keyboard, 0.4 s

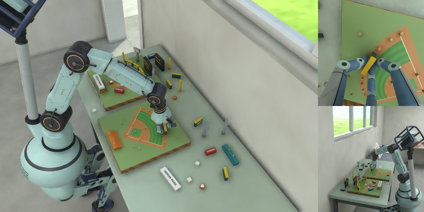R 13 1105 862, 12 99 4, -98 12 -16, 8, tips 0 -17 147, 6 6 144, -7 6 144. Base. Camera 1154, -1 74 68, 100 1 0

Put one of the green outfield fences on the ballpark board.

> thumb 0 -9 2 index 9 5 3 middle -9 6 3
